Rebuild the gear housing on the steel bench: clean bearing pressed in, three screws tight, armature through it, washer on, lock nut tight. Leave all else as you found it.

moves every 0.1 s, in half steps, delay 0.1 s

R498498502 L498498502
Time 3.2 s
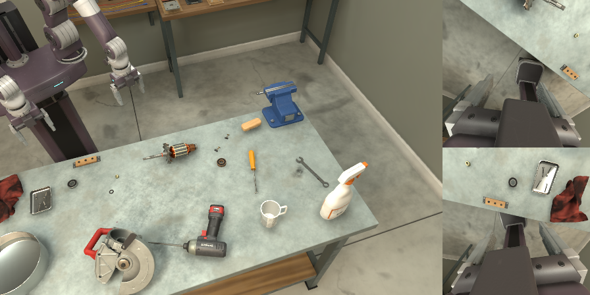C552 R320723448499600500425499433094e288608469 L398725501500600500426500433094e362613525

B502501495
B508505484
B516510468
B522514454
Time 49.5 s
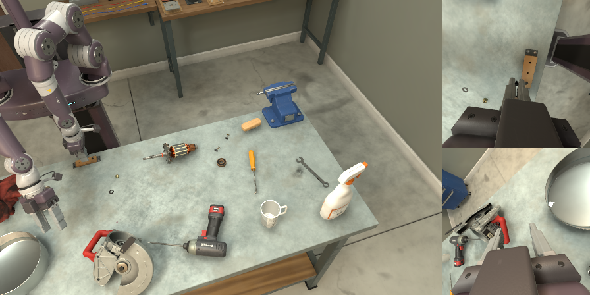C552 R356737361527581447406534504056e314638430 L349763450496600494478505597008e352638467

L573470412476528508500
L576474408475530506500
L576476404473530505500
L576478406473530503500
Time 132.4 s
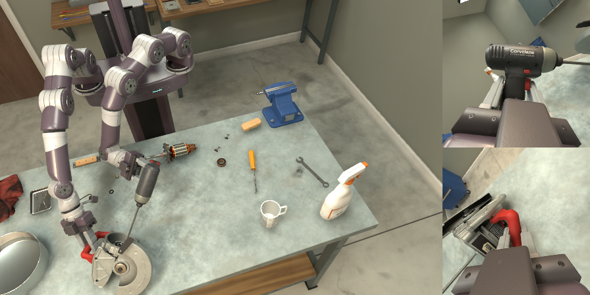C552 R378763356527580447406535504022e360675443 L431733406580492441467576444051e404681474

L500496502
L500496502
L500496502
L500496500
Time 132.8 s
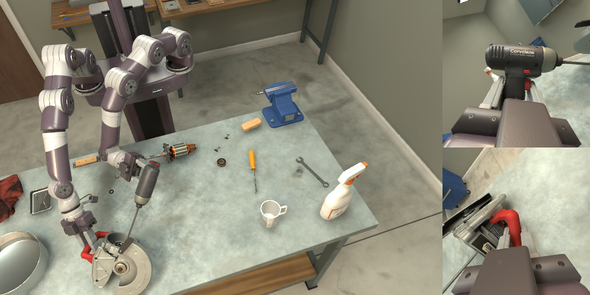C552 R378763356527580447406535504022e360676443 L431734405580492441467576444051e404682474

hold
L502496502
L500496502
L500496500
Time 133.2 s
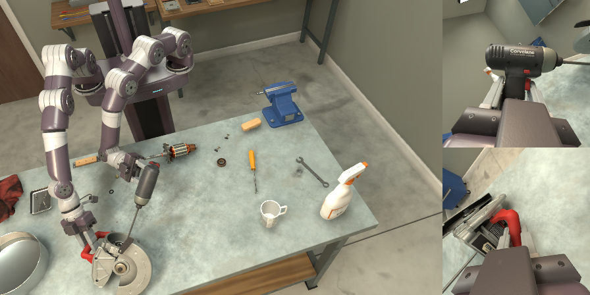C552 R378763356527580447406535504022e360676443 L431734405581492441467576444051e404683474

L500498500
L500498498
L498498498
L499500496
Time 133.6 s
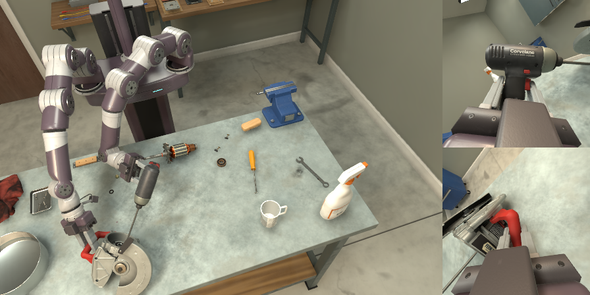C552 R378763356527580447406535505022e360676443 L431734405581492441467576444051e404683474

hold
L499500496
L499500496
L499502496
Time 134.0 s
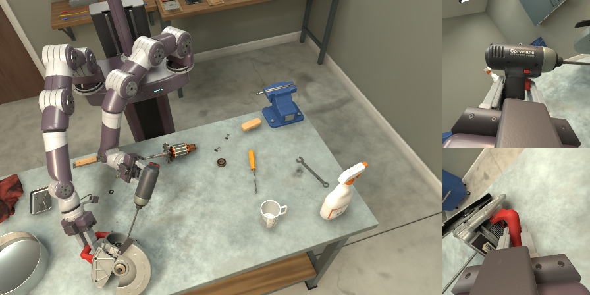C552 R378763355526580447406535506022e360676443 L431735405581491442467575443051e404684474

L497502495
hold
L497502493
hold
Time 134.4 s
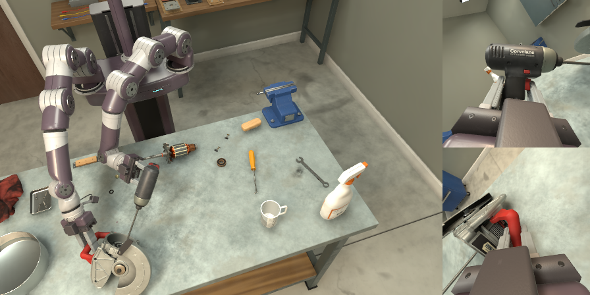C552 R378763355526580446406535506022e360676443 L430735404581491442467575442051e404685473

L497504493
hold
L497504493
hold
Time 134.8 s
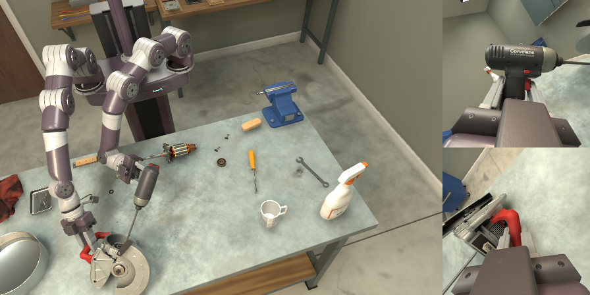C552 R378763355526580446407535507022e360676443 L430735404581491442467574442051e404686473

L497502493
hold
hold
R504498509 L500494500
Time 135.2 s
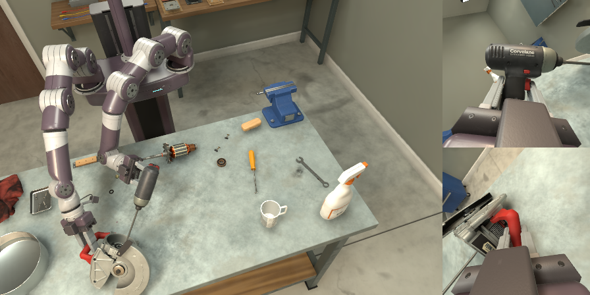C552 R378763355526580446407535507022e360676443 L430735404581491443467574442051e404686473

L504488509
L507482516
L510478522
hold
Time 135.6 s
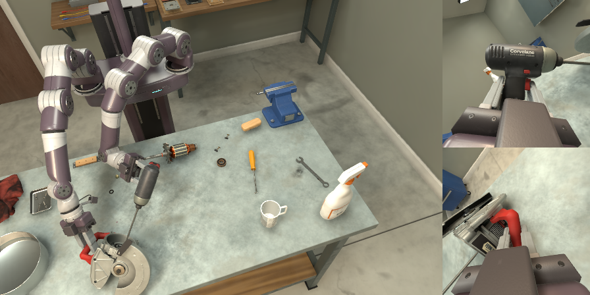C552 R378763355527580447407535506022e360675443 L431734405580492441466576444051e404682474

L504490509
hold
hold
hold
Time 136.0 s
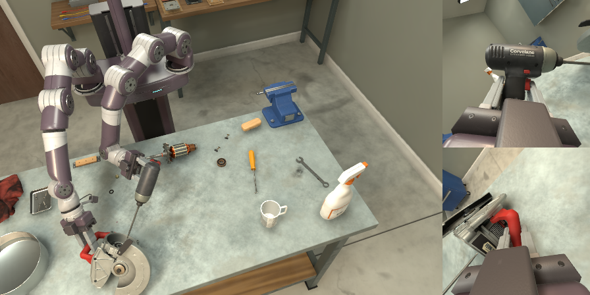C552 R378763356527580447407535506022e360675443 L432733406580492441467576444051e404680474

hold
hold
hold
hold
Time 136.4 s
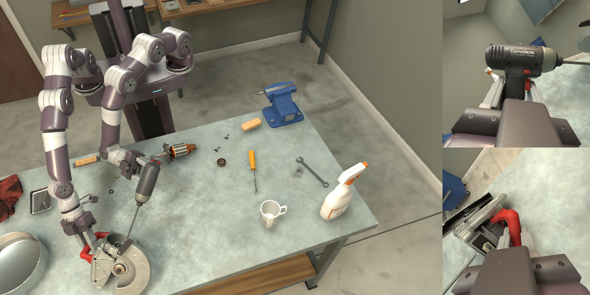C552 R378763355527580447406535506022e360675443 L432733406580492441467576444051e404680474

hold
hold
hold
hold
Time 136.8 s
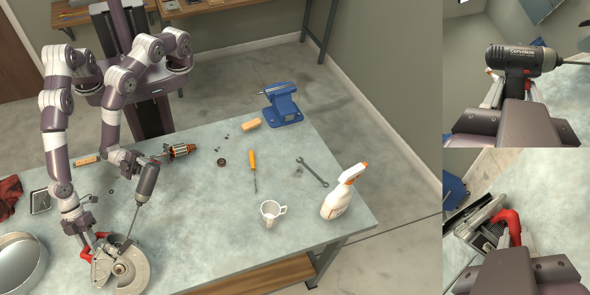C552 R378763356527580447406535506022e360675443 L432733406580492441467576444051e404680474

hold
hold
hold
hold
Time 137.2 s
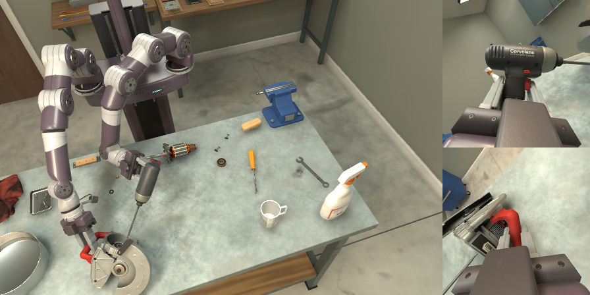C552 R378763356527580447406535506022e360675443 L432733406580492441467576444051e404680474

L502494500
L503494496
L501496496
L500498498
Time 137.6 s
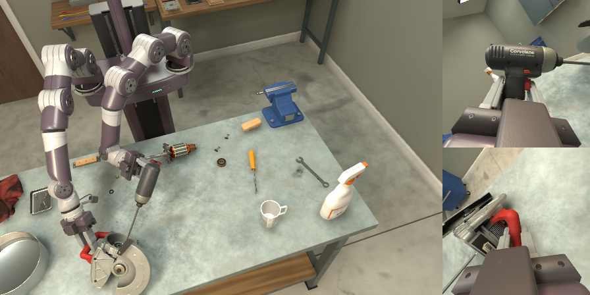C552 R378763356527580447406535506022e360675443 L432733405580492441467576444051e405680474

hold
hold
L501494504
hold
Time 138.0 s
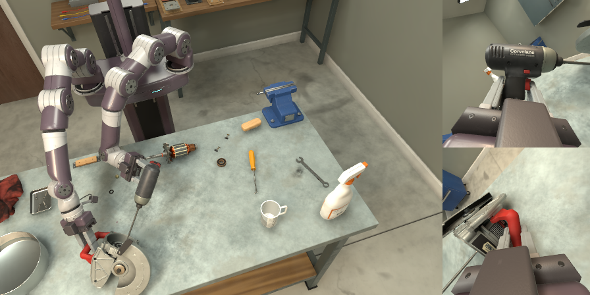C552 R378763356527580447406535506022e360675443 L432733405580492441467576444051e405681474

hold
hold
hold
hold
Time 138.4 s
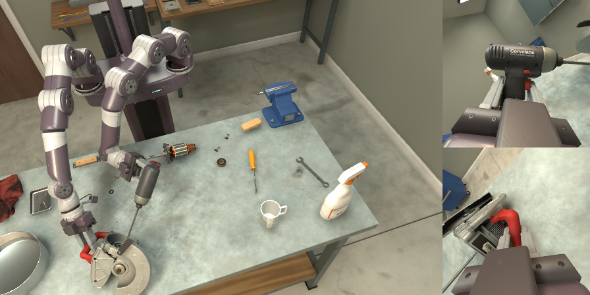C552 R378763356527580447406535506022e360675443 L431733405580492441467576444051e405681474

hold
hold
hold
L503492505
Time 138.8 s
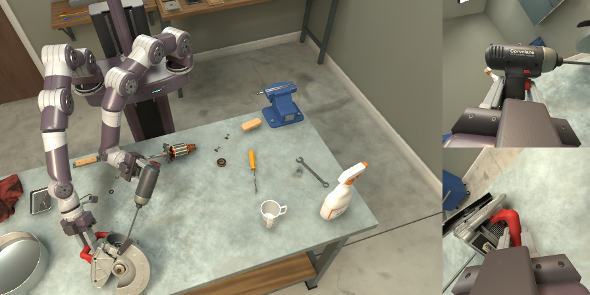C552 R378763356527580447406535506022e360675443 L431733405580492441467576444051e405681474

hold
hold
hold
hold
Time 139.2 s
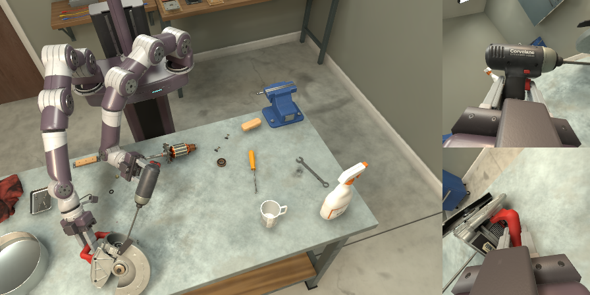C552 R378763356527580447406535506022e360675443 L432733405580492441467576444051e405681474

hold
hold
hold
hold
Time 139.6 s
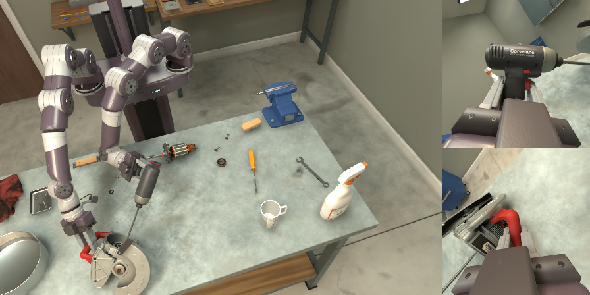C552 R378763356527580447406535506022e360675443 L432733405580492441467576444051e405681474

hold
hold
hold
hold
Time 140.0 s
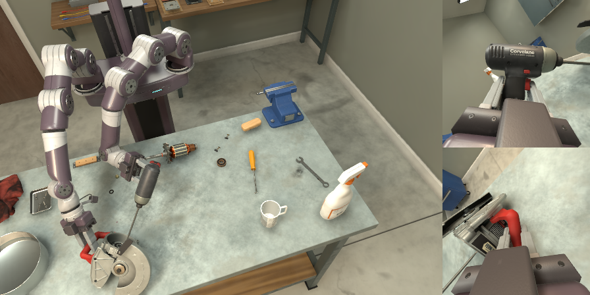C552 R378763356527580447406535506022e360675443 L432733405580492441467576444051e405681474

L501494504
L499496504
hold
hold
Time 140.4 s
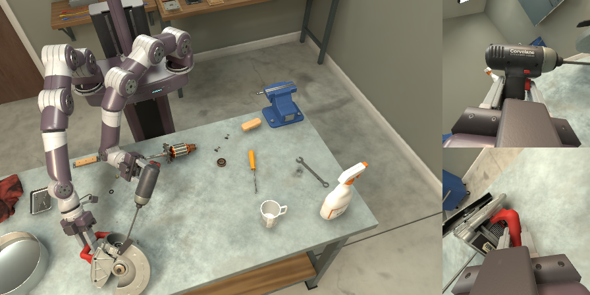C552 R378763356527581447406535506022e360675443 L431733405580492441467576444051e405681474

L500496502
hold
L500496502
hold
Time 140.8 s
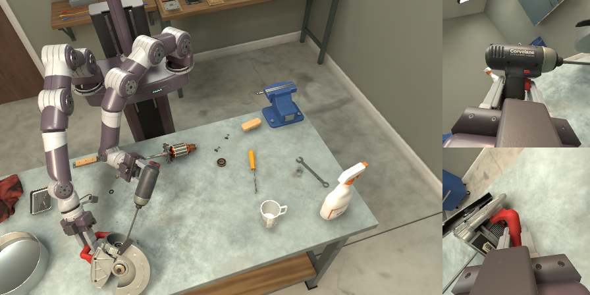C552 R378763356527580447406535506022e360675443 L431734405580492441467576444051e404682474

L502496502
L502496500
L500496500
L500496502
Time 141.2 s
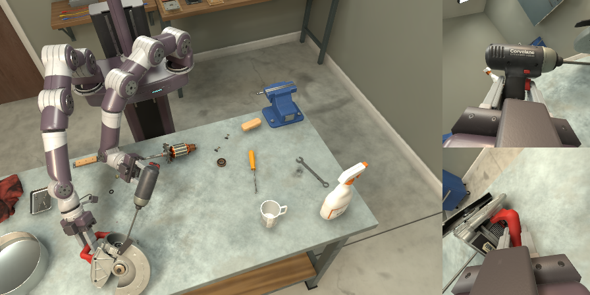C552 R378763356527581447406535506022e360675443 L431734404580492441467576444051e404683474

hold
L500498500
hold
L500498498
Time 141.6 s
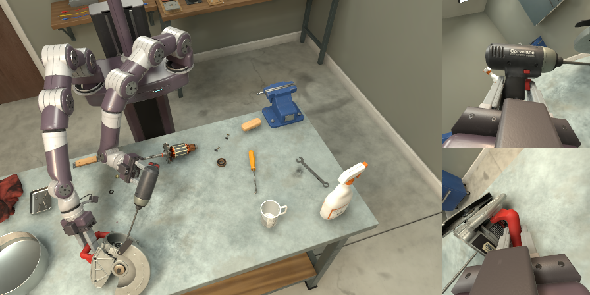C552 R378763356526581447406535506022e360675443 L431735404581492442467576444051e404683474

L498498500
L498498500
L498498498
hold
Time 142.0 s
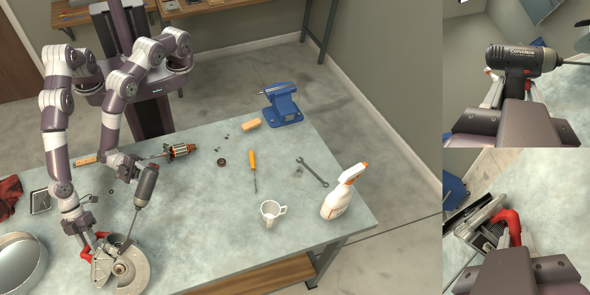C552 R378763356527580447406535506022e360675443 L430735404581492442467576444051e404685473

L500498498
L498500500
L498500500
L498498498
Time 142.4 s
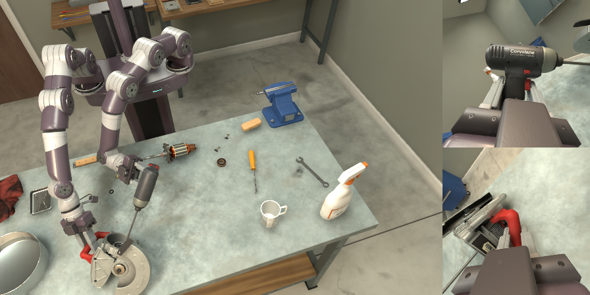C552 R378763356527580447407535506022e360675443 L430736403581492442467576443051e404686473

L498498498
L498498498
hold
hold
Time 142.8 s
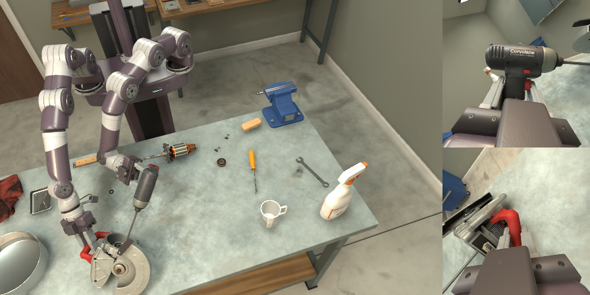C552 R378763356527580447407535506022e360675443 L430736403581492442467576443051e404686473

hold
L500494502
L503488509
L509482518
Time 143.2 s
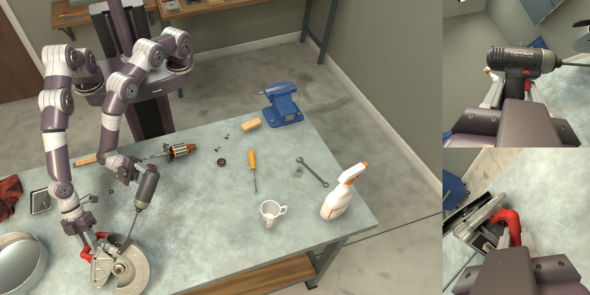C552 R378763356527581447406535506022e360675443 L430735403581492442467575443051e404685473

L510478522
L511476520
L508484514
hold
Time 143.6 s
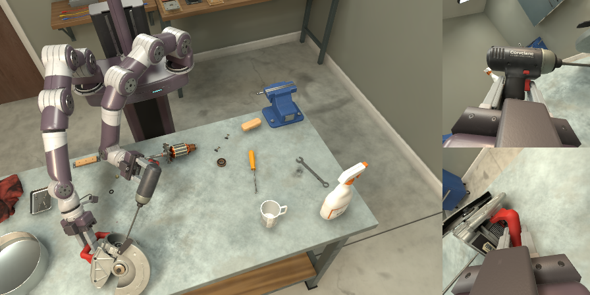C552 R378763356527581447406535506022e360675443 L432732406580492441466576444051e405680474

hold
hold
hold
hold
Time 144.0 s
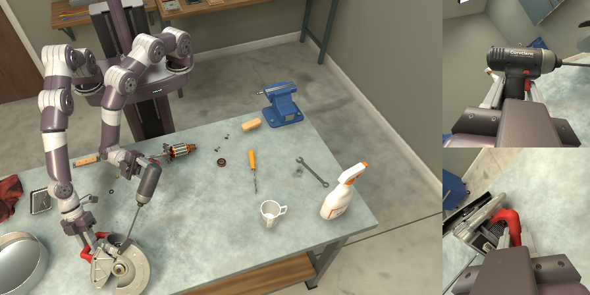C552 R378763356527581447406535506022e360675443 L432733406580492441467576444051e405680474

hold
hold
hold
hold
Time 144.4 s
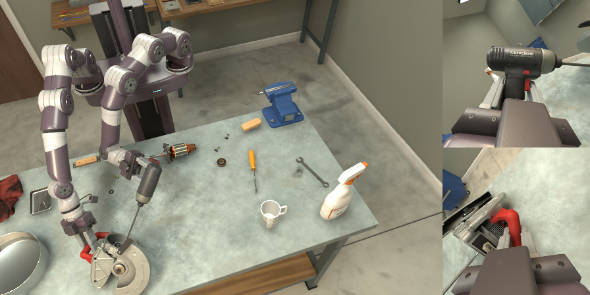C552 R378763356527581447406535506022e360675443 L432733406580492441467576444051e405680474

hold
hold
hold
hold
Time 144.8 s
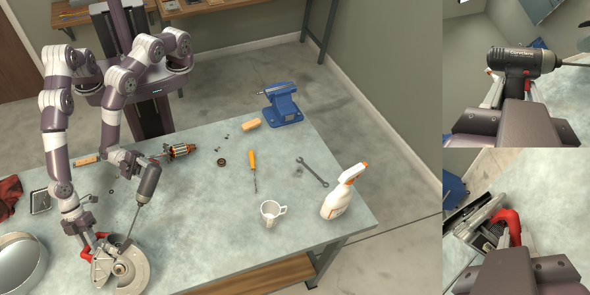C552 R378763356527581447406535506022e360675443 L432733406580492441467576444051e405680474

hold
hold
hold
hold
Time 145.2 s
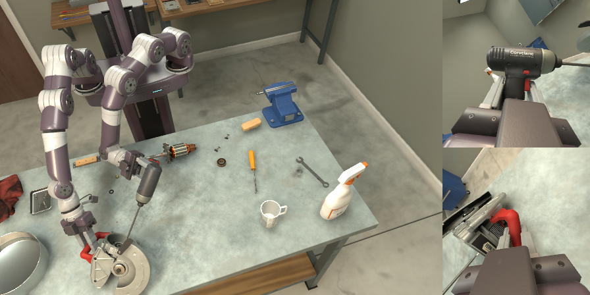C552 R378763356527581447406535506022e360675443 L432733406580492441467576444051e405680474

hold
hold
hold
hold
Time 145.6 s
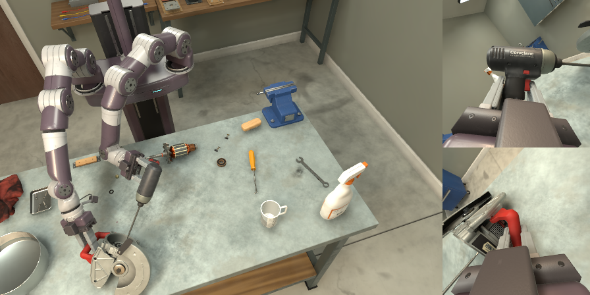C552 R378763356527581447406535506022e360675443 L432733406580492441467576444051e405680474

hold
hold
hold
hold
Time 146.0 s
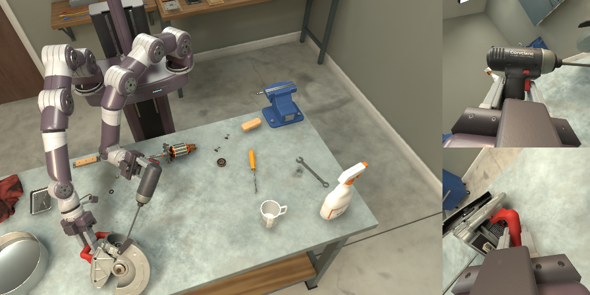C552 R378763356527581447406535506022e360675443 L432733406580492441467576444051e405680474

hold
hold
hold
hold
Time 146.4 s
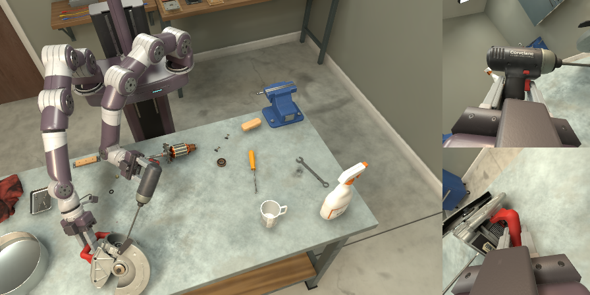C552 R378763356527581447406535506022e360675443 L432733406580492441467576444051e405680474

hold
hold
hold
hold
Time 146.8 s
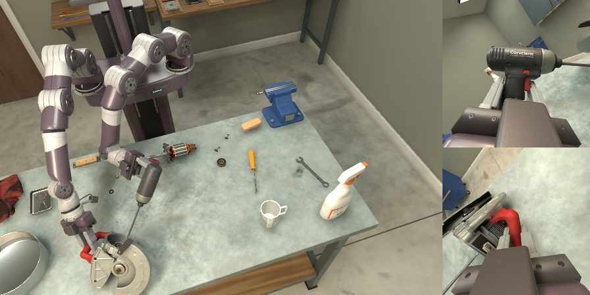C552 R378763356527581447406535506022e360675443 L432733406580492441467576444051e405680474

hold
hold
hold
hold
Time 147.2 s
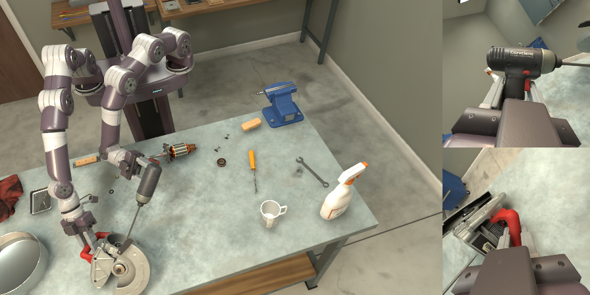C552 R378763356527581447406535506022e360675443 L432733406580492441467576444051e405680474

hold
hold
hold
hold
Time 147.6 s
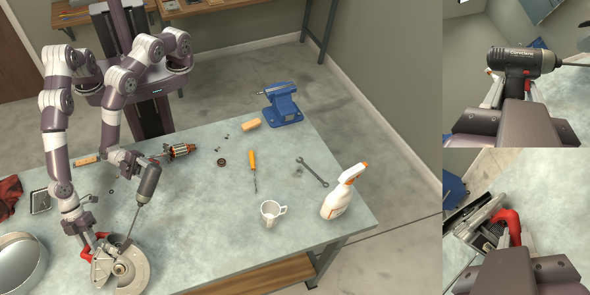C552 R378763356527581447406535506022e360675443 L432733406580492441467576444051e405680474

hold
hold
hold
hold
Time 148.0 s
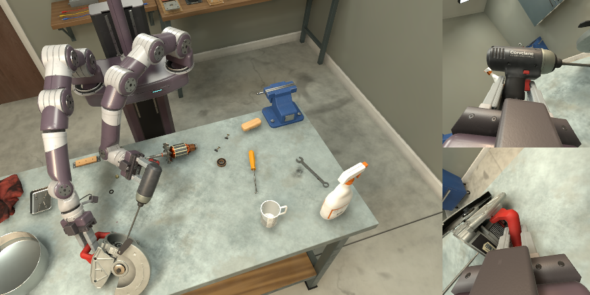C552 R378763356527581447406535506022e360675443 L432733406580492441467576444051e405680474

hold
hold
hold
hold
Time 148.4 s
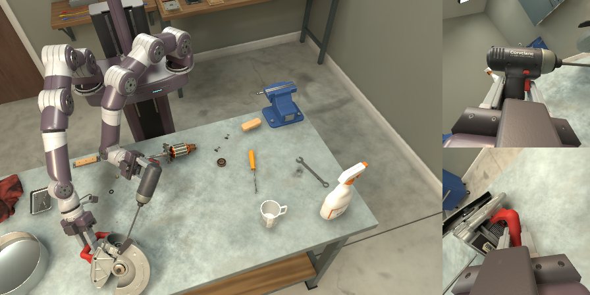C552 R378763356527581447406535506022e360675443 L432733406580492441467576444051e405680474

hold
hold
hold
hold
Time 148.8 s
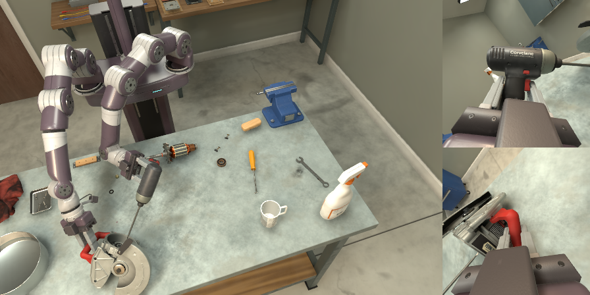C552 R378763356527581447406535506022e360675443 L432733406580492441467576444051e405680474

hold
hold
hold
hold
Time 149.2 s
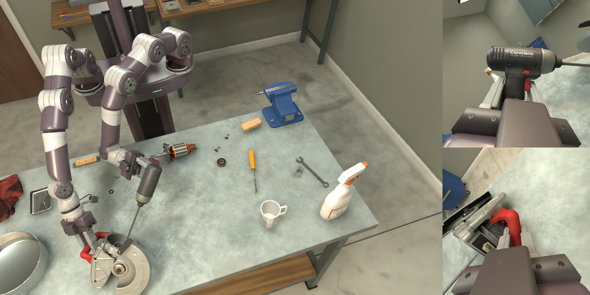C552 R378763356527581447406535506022e360675443 L432733406580492441467576444051e405680474

hold
hold
hold
hold
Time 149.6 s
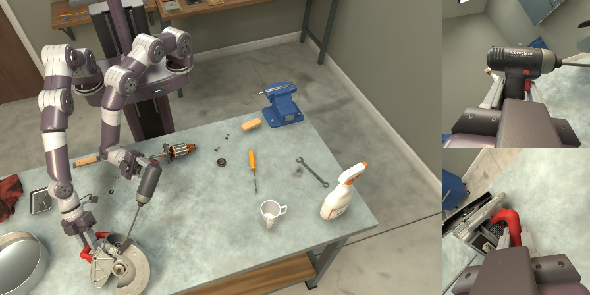C552 R378763356527581447406535506022e360675443 L432733406580492441467576444051e405680474

hold
hold
hold
hold
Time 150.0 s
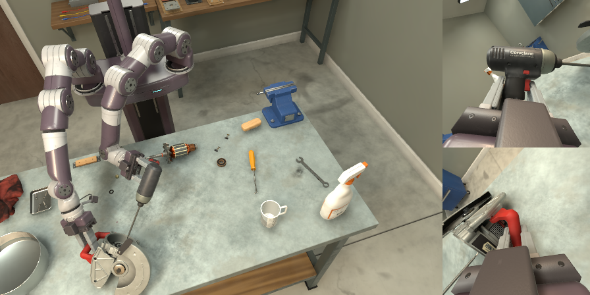C552 R378763356527581447406535506022e360675443 L432733406580492441467576444051e405680474

hold
hold
hold
hold
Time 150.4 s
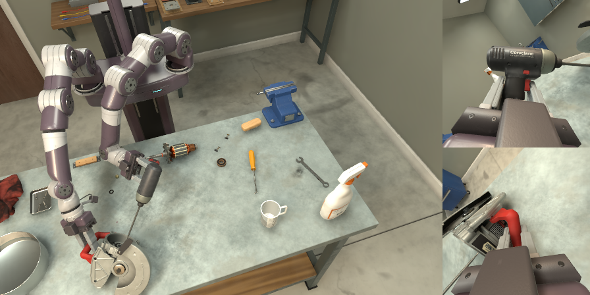C552 R378763356527581447406535506022e360675443 L432733406580492441467576444051e405680474

hold
hold
hold
hold
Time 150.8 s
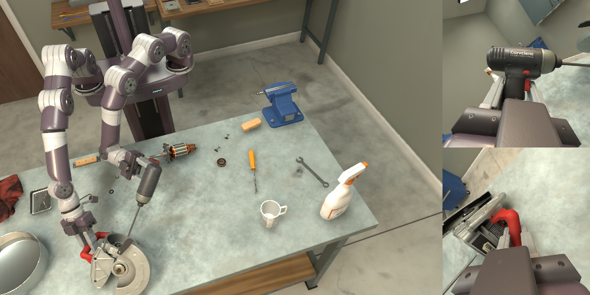C552 R378763356527581447406535506022e360675443 L432733406580492441467576444051e405680474

hold
hold
hold
hold
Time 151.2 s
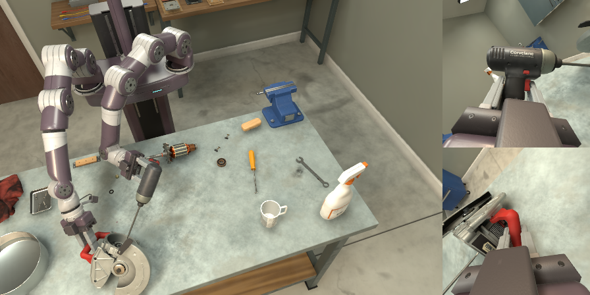C552 R378763356527581447406535506022e360675443 L432733406580492441467576444051e405680474

hold
hold
hold
hold
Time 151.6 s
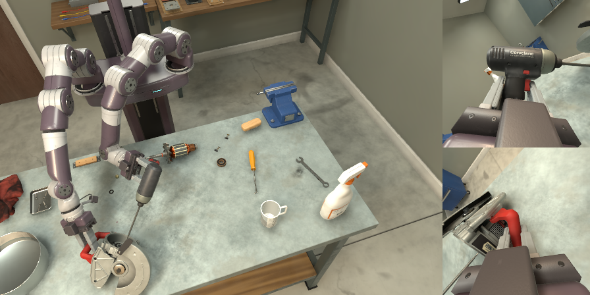C552 R378763356527581447406535506022e360675443 L432733406580492441467576444051e405680474

hold
hold
hold
hold
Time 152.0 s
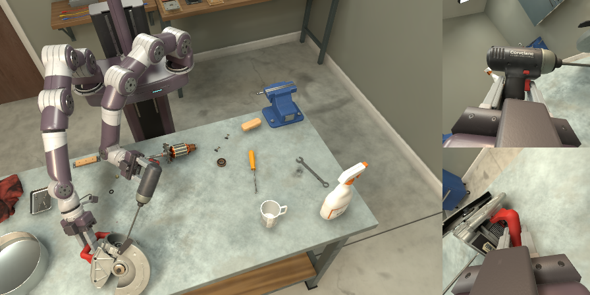C552 R378763356527581447406535506022e360675443 L432733406580492441467576444051e405680474

hold
hold
hold
hold
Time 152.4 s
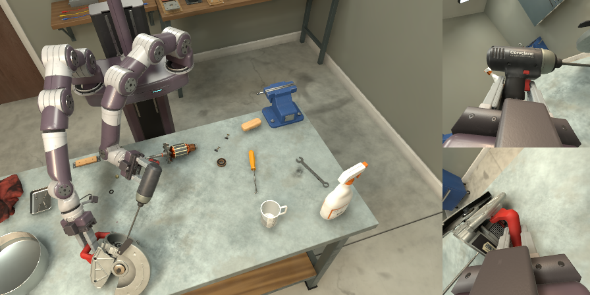C552 R378763356527581447406535506022e360675443 L432733406580492441467576444051e405680474

hold
hold
hold
hold
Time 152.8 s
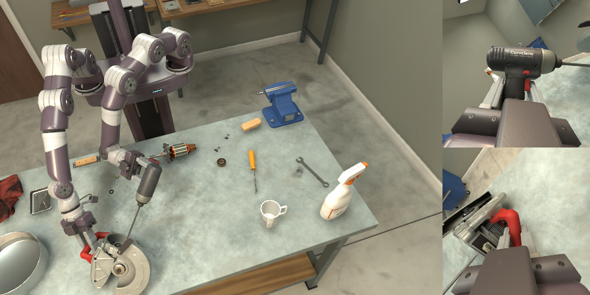C552 R378763356527581447406535506022e360675443 L432733406580492441467576444051e405680474

hold
hold
hold
hold
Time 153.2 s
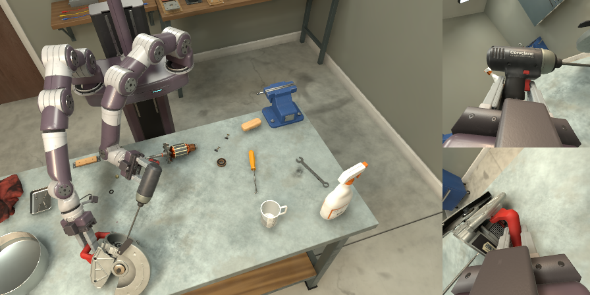C552 R378763356527581447406535506022e360675443 L432733406580492441467576444051e405680474

hold
hold
hold
hold
